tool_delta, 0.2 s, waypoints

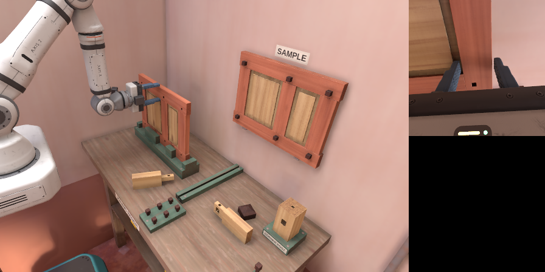R -176 423 1018, 79 0 62, 0 -100 0, 55. Base. Camera 1503, 3 52 85, 100 -5 0

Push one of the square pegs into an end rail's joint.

R499500489500499500500 B500500500
